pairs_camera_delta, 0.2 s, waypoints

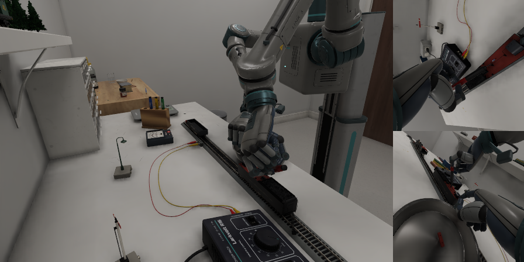R 142 71 671, -11 99 4, -43 -1 -90, 0, tips 33 78 94, 29 110 115, 5 28 74, -8 26 69, -19 29 64. L 167 85 468, 62 78 -4, 74 -57 37, 0, tips 17 -37 103, 19 -58 104, 7 -32 70, -8 -28 64, -17 -31 57. Camera 364, -5 -92 -38

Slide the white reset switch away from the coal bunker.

R: position x=+0 y=+0 z=+0 thumb thumb_x=+0 thumb_y=+0 thumb_z=+1 index index_x=+0 index_y=+0 index_z=+0 middle middle_x=+0 middle_y=+0 middle_z=+0 ring ring_x=+0 ring_y=+0 ring_z=-1 little little_x=+1 little_y=+0 little_z=+1 | L: position x=+0 y=+1 z=+0 thumb thumb_x=+0 thumb_y=-5 thumb_z=-5 index index_x=+1 index_y=+8 index_z=-4 middle middle_x=+0 middle_y=+0 middle_z=+1 ring ring_x=+0 ring_y=+0 ring_z=-1 little little_x=+1 little_y=+0 little_z=+1
